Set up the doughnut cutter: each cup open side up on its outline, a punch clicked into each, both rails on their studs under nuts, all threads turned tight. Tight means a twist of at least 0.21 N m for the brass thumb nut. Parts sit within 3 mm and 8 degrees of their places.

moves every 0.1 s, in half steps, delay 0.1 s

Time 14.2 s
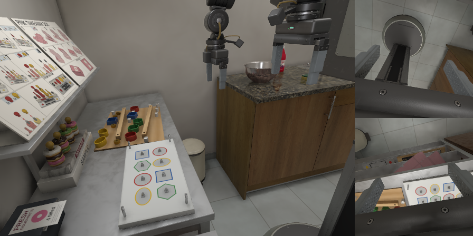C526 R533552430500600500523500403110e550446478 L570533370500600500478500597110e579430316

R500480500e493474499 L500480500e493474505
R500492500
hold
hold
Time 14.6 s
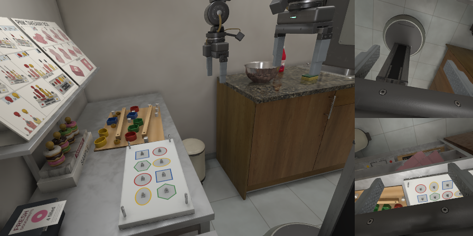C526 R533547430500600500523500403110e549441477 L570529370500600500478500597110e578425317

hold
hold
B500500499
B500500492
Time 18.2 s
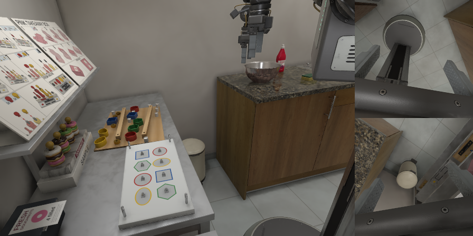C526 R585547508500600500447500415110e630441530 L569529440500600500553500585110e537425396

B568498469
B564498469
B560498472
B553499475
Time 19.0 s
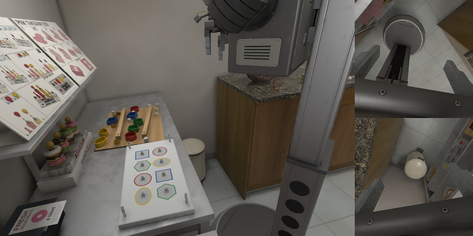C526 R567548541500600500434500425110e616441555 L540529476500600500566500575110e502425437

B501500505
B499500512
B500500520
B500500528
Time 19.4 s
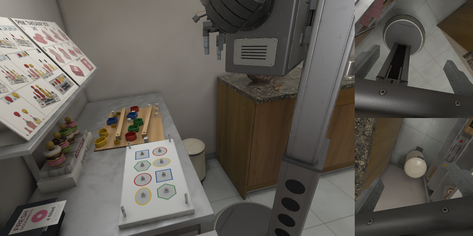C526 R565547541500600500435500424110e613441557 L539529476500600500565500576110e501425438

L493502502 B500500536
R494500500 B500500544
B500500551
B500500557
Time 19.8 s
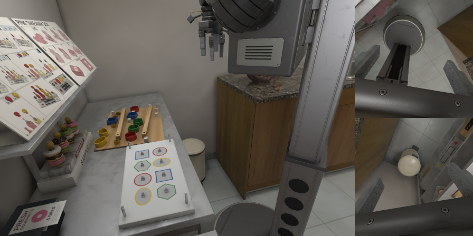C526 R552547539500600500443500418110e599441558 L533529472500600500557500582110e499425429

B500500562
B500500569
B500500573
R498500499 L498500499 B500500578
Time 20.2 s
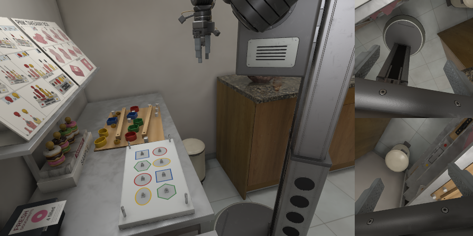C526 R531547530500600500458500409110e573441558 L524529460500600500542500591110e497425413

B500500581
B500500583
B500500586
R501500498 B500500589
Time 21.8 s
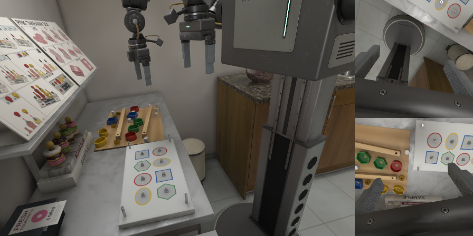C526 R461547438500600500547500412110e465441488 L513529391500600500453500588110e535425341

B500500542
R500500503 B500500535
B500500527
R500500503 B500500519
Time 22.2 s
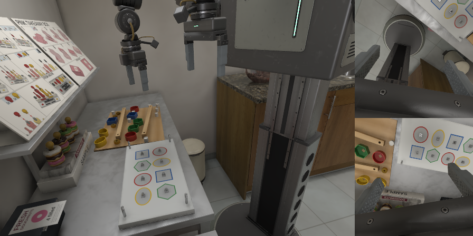C526 R459547422500600500558500419110e456441472 L516529381500600500442500582110e544425335

L500500503 B500500511
R502498504
hold
R500500503 L499498502
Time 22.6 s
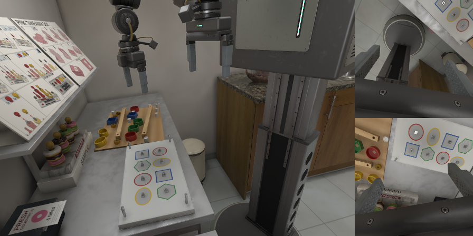C526 R459547417500600500561500421110e454441467 L518529378500600500439500579110e547425333

hold
hold
hold
R496506515500496500460 L510500485
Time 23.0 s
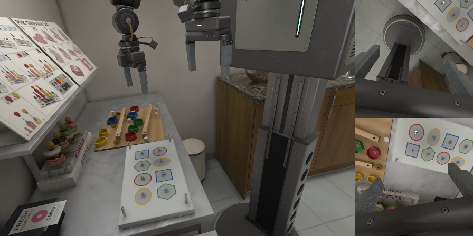C526 R459547418500600500561500421110e454441468 L517529379500600500439500579110e547425333

R490516536500490500460 L523500470
R480530567500484500460 L540500443
R472540589500478500467 L554500423
R467548605500474500500 L564500408
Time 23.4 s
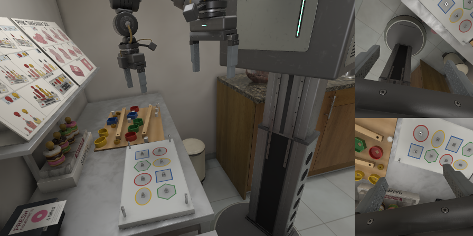C526 R457550424500600500565500424087e454444474 L521529374500600500439500579110e550424328

R466550609500472500500 L568500403e562488414
R464550611502472501500 L571500400e569490414
R463550613502472501500 L570500402e575494417
R463550615502470501500 L563500409e573500423
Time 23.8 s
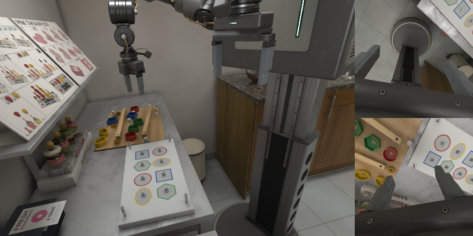C526 R451559444501600500578499437069e456455495 L533529356500600500439500579110e561422312

R466550612502472501500 L553500424e564502436
R464548608500472503500 L538498446
R465548607502474501500e550584581 L525498464
R466546599502474501500e545554561 L513500482
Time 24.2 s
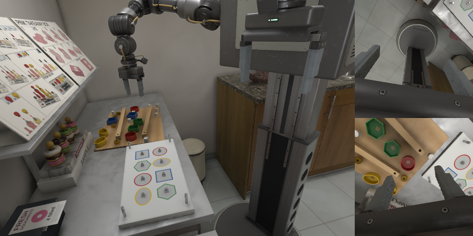C526 R444569465500600500588499453069e464471515 L544529340500600500439499579110e574422298

R470544595502476501500e531508531 L504500493
R468542594502476501500e520474514
R466544602502476501500e513468506
R464546608502474501500e509482505
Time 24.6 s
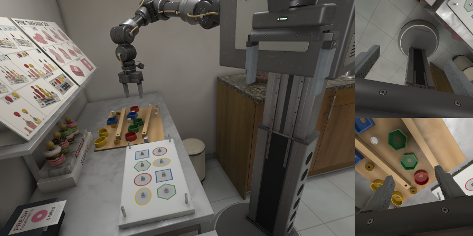C526 R438578484501600499595499468069e471476524 L546529338500600500439500579110e576423296

R463548613502472501500
R463550615502470501500
R464550614500470500500
R463550613500472500500
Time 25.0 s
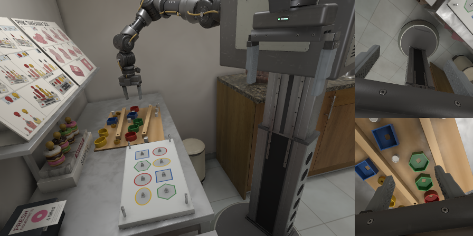C526 R431587504501600500599499486069e472475524 L546529338500600500439500579110e576423296

R463550610500472503500
R464548605500472503500
R467544595502476501500
R471542588502480501500
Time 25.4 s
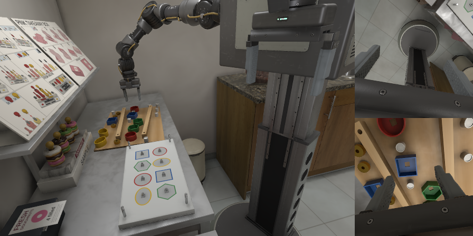C526 R424597526500600500600500505069e472486526 L546529338500600500439500579110e576423296

R481540570500484500500
R487536547500488500500
R491534529501490498500
R495536525501492498500
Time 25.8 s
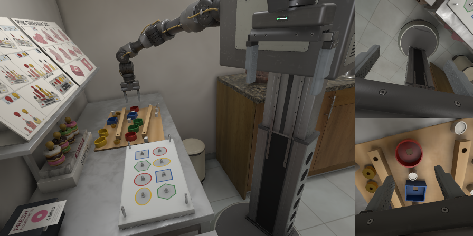C526 R420605541500600499599500516069e472508524 L546529338500600500439500579110e576422296

R495534519500494500500
R494532513500496500500e456540431
R491526511502496501500e470528449
R495516506
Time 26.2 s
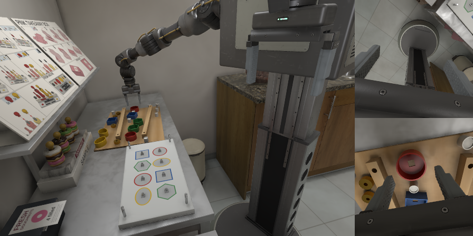C526 R419611544500600499598500521069e465517513 L546529338500600500439500579110e576423296

hold
hold
R502500501
hold
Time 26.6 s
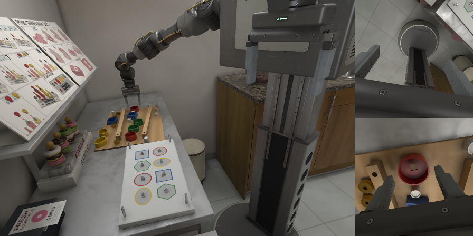C526 R418613545500600500598500522069e463519509 L546529338500600500439500579110e576422296

hold
R497514500
R497526500
R498534499
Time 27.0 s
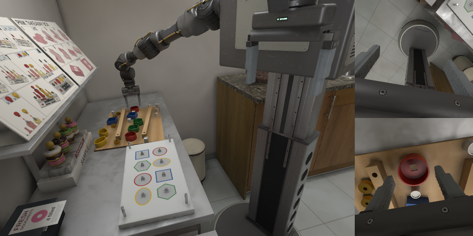C526 R418614545500600500598500522069e463520509 L546529338500600500439500579110e576422296

R500528500
R500518500
R500508500
hold
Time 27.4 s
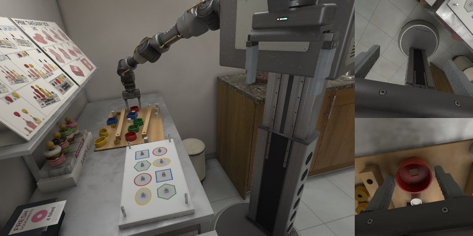C526 R418619545500600500598500522069e463524506 L546529338500600500439500579110e576423296

R502500501500500500484
hold
hold
hold
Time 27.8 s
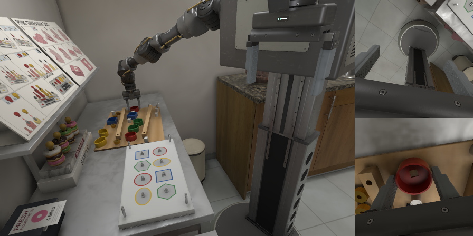C526 R418620545500600500598500522057e463524506 L546529338500600500439500579110e576423296

R500496500
R500486500
R500472500
R500456500
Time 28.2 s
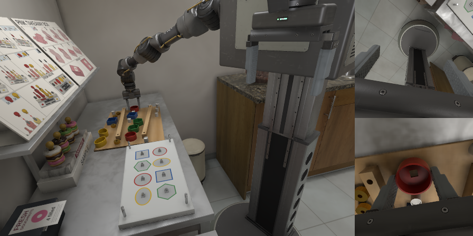C526 R417618545500600500598500522056e463523507 L546529338500600500439500579110e576423296

R503446497e505460528
R506450492e516464543
R506460487e530466551
R503468484e535466555
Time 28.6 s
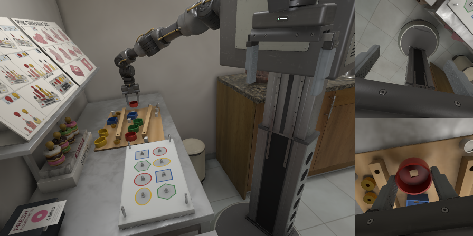C526 R418610545500600500598500522056e464517512 L546529338500600500439500579110e576422296

R499466483e531460547
R503474471e528456542
R510480451e526442540
R518486429500502500500e520432535
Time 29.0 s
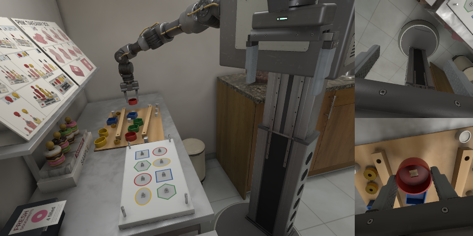C526 R419604541500600500598500522056e470509521 L546529338500600500439500579110e576422296

R524492406
R529496388
R532498375
R532500372
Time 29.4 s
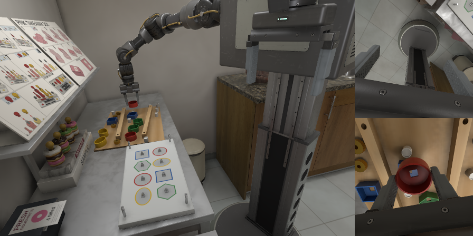C526 R423603523500600501598500521056e473497526 L546529338500600500439500579110e576422296

R530500374
R530500377
R530500377498502499500
R532500375
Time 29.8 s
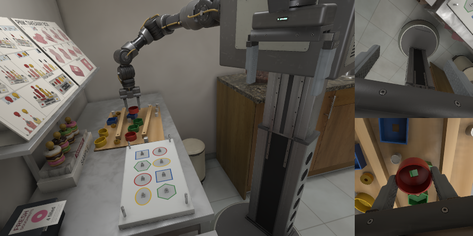C526 R429603499500600501598500521056e472498526 L546529338500600500439500579110e576422296

R532500375
R529500375e476568457
R529500375e466552448
R530500374e457544436
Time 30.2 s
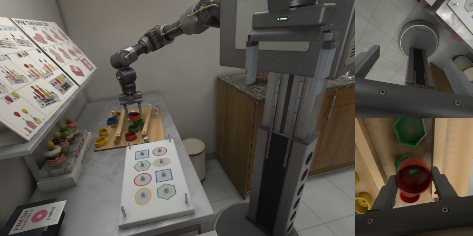C526 R435603475500600500598500520056e470512521 L546529338500600500439500579110e576422296

R532500375e454540427
R532500375500502500500e450532419
R530500374e447520411
R530500374e445510401
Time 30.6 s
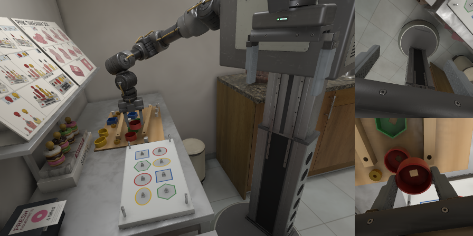C526 R441603451500600500598500519056e462520508 L546529338500600500439500579110e576422296

R530498374e446502397
R532500375e449500389
R532500378e454494383
R532500375498502499500e460486377
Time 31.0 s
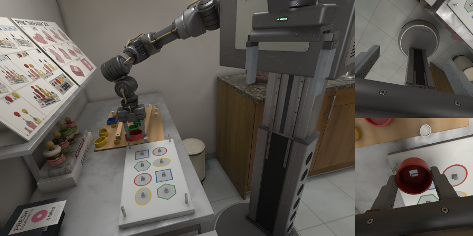C526 R447603427500600500598500519056e452521488 L546529338500600500439500579110e576422296

R530498377e465476374
R532498375e471470366
R532500375e481468361
R530500377e491462359
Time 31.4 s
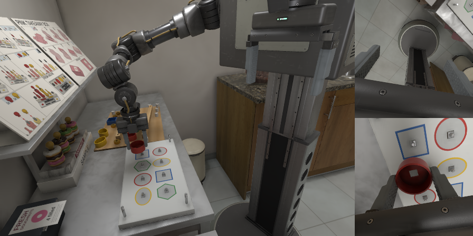C526 R453603404500600500598500518056e445517463 L546529338500600500439500579110e576422296

R530508384e501464362
R525518401e510476383
R518528429e514500421
R511532459e513512453
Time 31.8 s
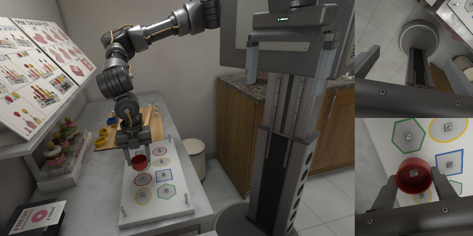C526 R458605382500600500598500518056e444511438 L546529338500600500439500579110e576422296

R504526485e508516481
R501514498500502500500e504510495
hold
hold
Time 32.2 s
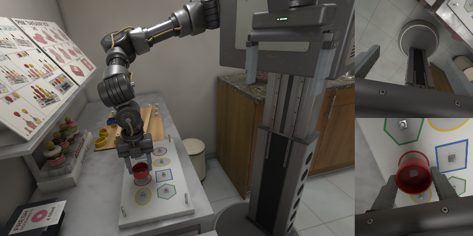C526 R459609379500600500598500518056e446513432 L546529338500600500439500579110e576423296

hold
R500510500
R500522500500498500500
R500530500
